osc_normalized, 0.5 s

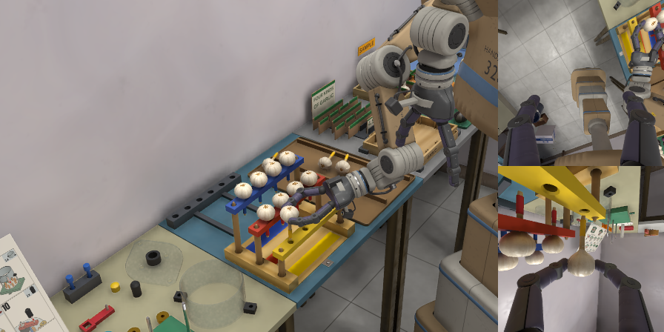R 550 -159 193, 95 -16 -25, 17 99 0, 34, tips 0 -25 146, 0 26 146. L 399 93 429, 0 0 -100, 0 -100 0, 126, tips 0 75 146, 0 -74 147. Base. Camera 989 771 994, -29 -79 -54, -91 40 -8

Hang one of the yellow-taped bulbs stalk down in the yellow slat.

[0.001, 0.004, -0.241, 0.001, -0.015, -0.001, 0.69, 0.000, 0.000, 0.000, 0.000, 0.000, 0.000, 0.000, 0.002, 0.000, 0.000, 0.000, 0.000, -1.00, 0.000, 0.000, 0.000, 0.000, 0.000, 0.000, 0.000, 0.000, 0.000]
